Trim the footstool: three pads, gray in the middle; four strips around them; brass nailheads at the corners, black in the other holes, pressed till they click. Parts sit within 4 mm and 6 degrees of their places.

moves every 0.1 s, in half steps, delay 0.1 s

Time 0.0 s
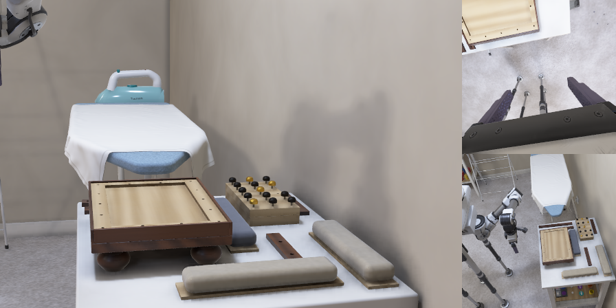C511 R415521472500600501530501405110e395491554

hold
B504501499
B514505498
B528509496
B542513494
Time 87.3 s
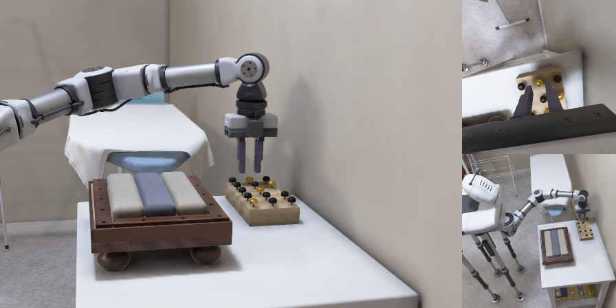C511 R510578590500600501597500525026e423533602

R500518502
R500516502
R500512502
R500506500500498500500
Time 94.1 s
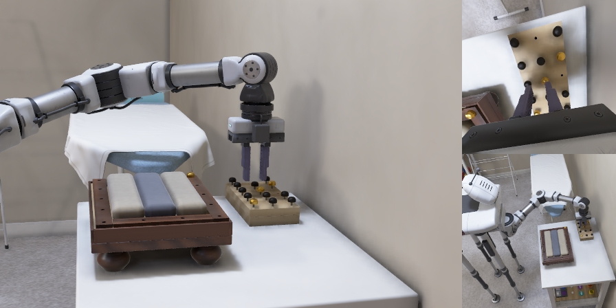C511 R515577569500600501597500525026e431531596

hold
hold
hold
hold
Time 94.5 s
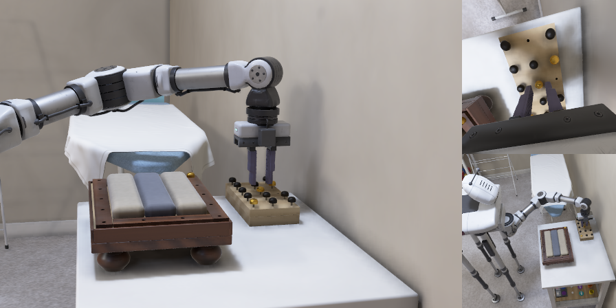C511 R516578569500600501597500525026e431531595

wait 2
R500510500
R500518502
R500518502
R500512500
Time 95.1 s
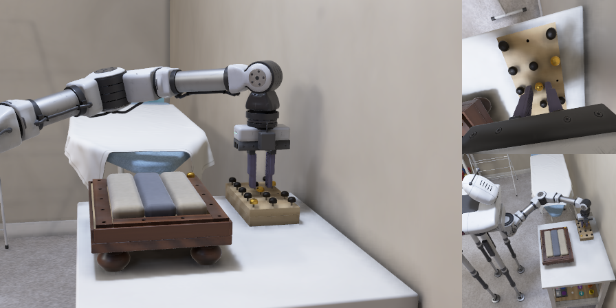C511 R516580570500600501597500525026e431532596

hold
hold
R500500500500500500474
hold
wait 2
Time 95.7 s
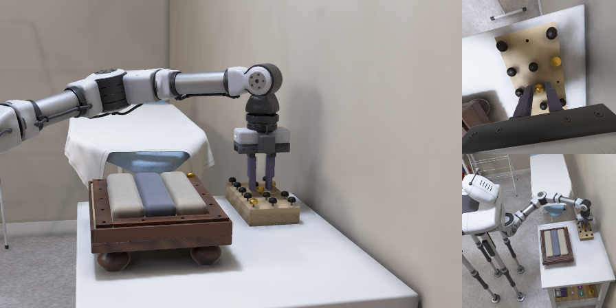C511 R516581569500600501597500525026e431533596

hold
hold
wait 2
R500474500
R500450496
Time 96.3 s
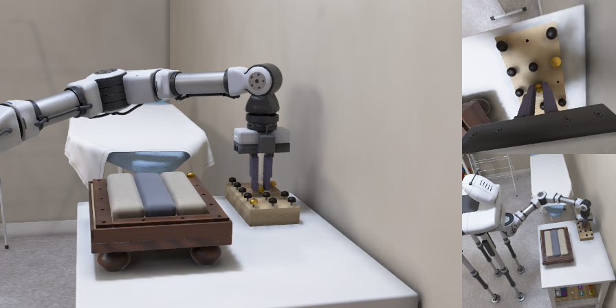C511 R516581570500600501597500525015e431532596

R494442477
R489454455
R482462428
R476470407
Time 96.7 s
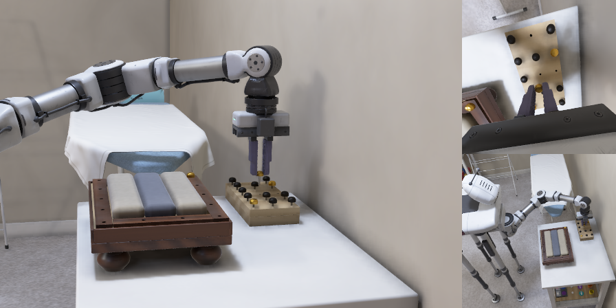C511 R515570563500600501597499525015e432526593

R471476396498500502500
R471480394
R473484395
R473486395
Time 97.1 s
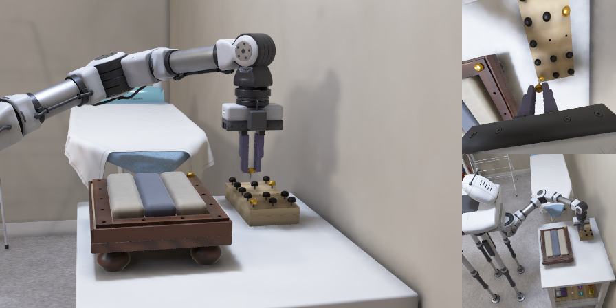C511 R509565541500600500597500525015e436522588

R473490395
R473492395
R473494395
R473494395
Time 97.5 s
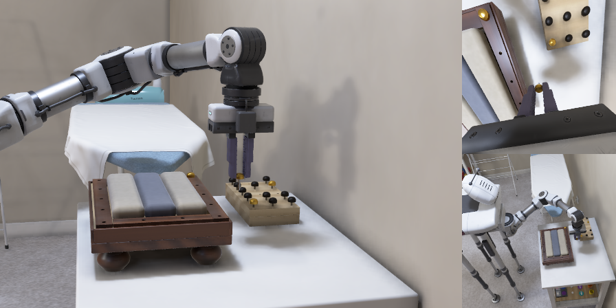C511 R503563518500600500597500525015e442519579

R473496397
R473498398
R477498417
R484498440
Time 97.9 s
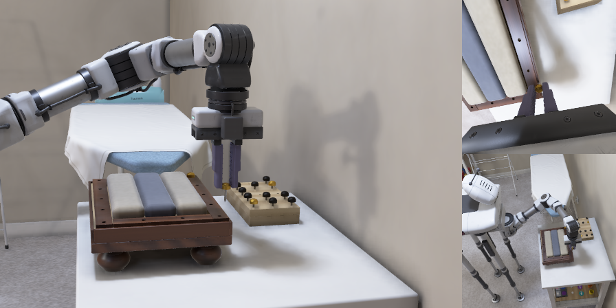C511 R498562496500600501597500525015e448517568

R493498469
hold
hold
hold
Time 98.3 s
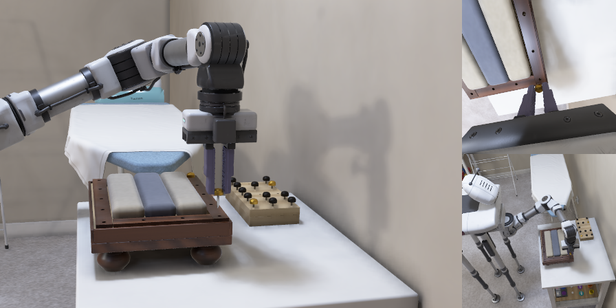C511 R496562491500600500597500525015e449516566

hold
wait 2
R504506504
R505514507
R504522504
